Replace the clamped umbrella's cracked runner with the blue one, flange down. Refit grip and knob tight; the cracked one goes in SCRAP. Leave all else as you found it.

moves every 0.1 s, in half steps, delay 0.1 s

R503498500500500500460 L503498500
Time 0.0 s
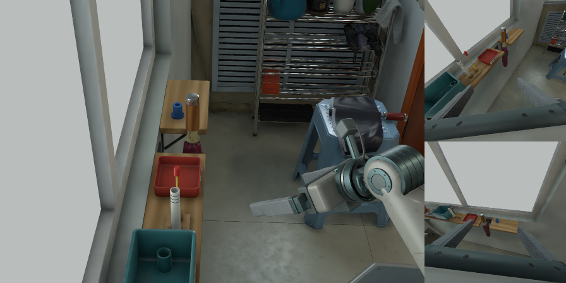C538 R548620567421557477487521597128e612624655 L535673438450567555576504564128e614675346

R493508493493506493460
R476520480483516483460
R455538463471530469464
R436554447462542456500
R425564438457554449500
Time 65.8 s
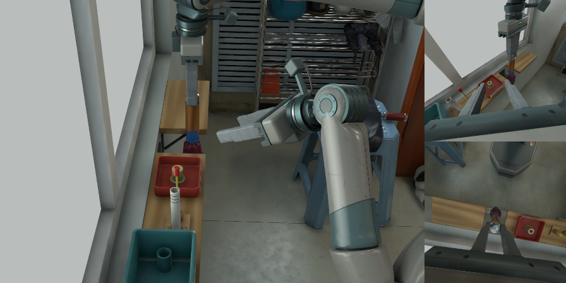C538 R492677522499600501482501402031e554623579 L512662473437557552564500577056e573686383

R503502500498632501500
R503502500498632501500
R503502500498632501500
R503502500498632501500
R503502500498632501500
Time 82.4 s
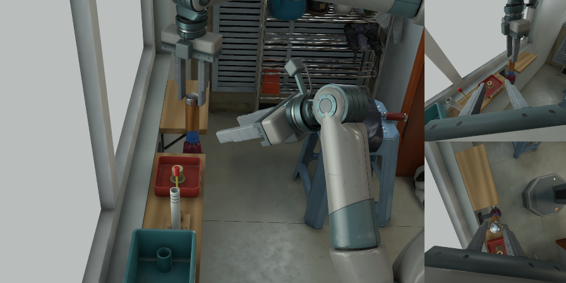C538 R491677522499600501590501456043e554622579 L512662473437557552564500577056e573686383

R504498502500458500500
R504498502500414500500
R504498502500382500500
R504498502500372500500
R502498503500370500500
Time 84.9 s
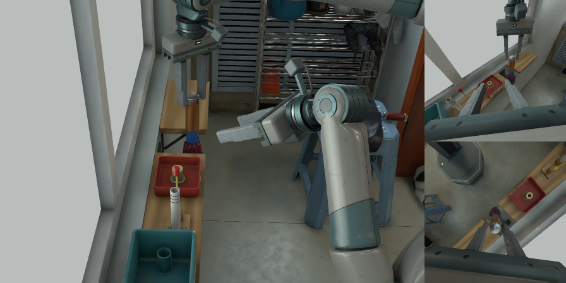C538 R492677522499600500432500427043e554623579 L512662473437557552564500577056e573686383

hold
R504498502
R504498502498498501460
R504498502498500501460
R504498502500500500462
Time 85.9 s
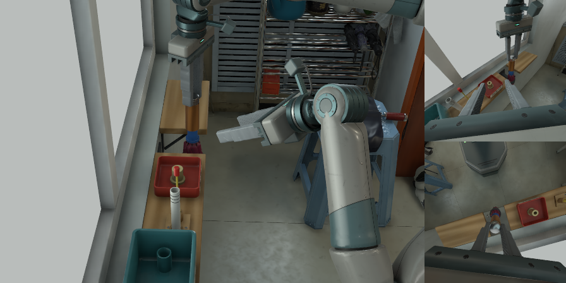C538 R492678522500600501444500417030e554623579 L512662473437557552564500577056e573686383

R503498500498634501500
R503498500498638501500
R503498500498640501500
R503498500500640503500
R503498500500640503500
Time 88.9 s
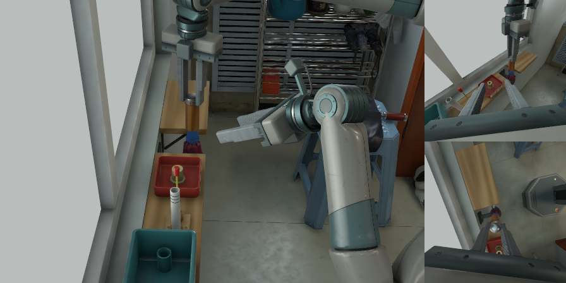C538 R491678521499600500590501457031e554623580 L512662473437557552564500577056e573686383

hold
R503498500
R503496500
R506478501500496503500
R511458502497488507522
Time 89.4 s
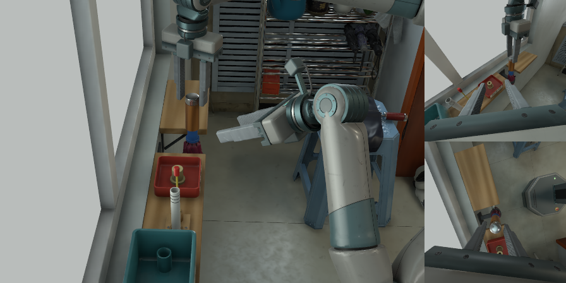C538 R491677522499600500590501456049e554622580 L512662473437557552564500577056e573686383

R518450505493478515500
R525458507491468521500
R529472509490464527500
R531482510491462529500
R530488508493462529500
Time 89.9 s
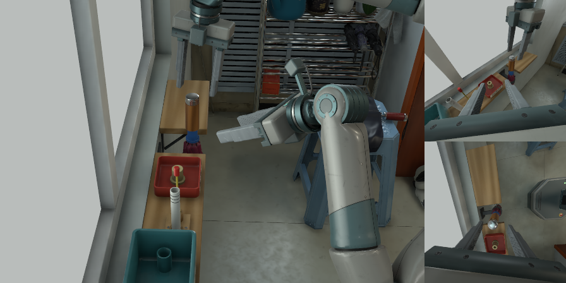C538 R495669523486599494596512474071e558620594 L512662473437557552564500577056e573686383

R530490508495462528500
R529490507496462529500
R530490508497462531500
R530490508499462533500
R532490507500464532500
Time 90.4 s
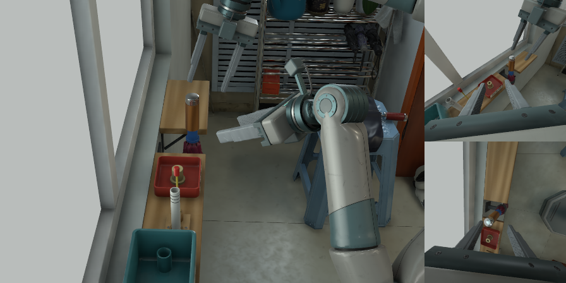C538 R501668524467593484594534501071e565623609 L512662473437557552564500577056e573686383

R532490507501464533500
R532490507503466532500
R530488508504466534500
R530488508505468535500
R530488508506468537500
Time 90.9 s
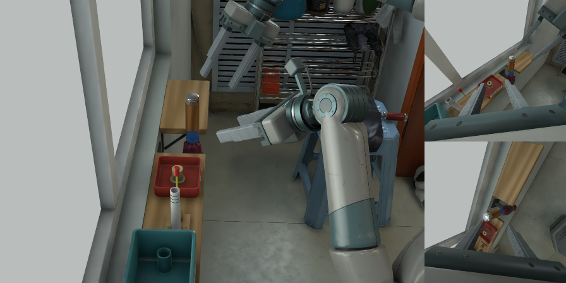C538 R507666526450583475579555525071e572627621 L512662473437557552564500577056e573686383

R529488507507470534500
R526490506508476529500
R521492505506482523500
R514496502505490514500
R507496500502494506500
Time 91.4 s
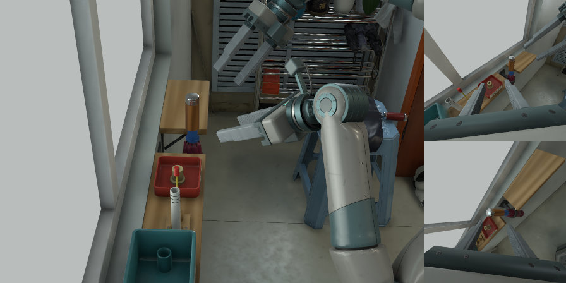C538 R513664527438571469559570541071e578630629 L512662473437557552564500577056e573686383

hold
hold
hold
hold
hold
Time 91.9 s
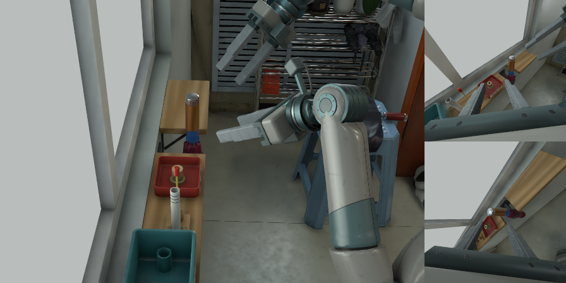C538 R513664527437571468557570543071e578630629 L512662473437557552564500577056e573686383

hold
hold
hold
hold
hold
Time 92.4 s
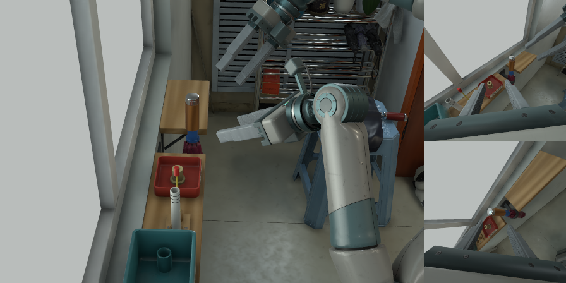C538 R513664527437571468557570542071e578630629 L512662473437557552564500577056e573686383

done
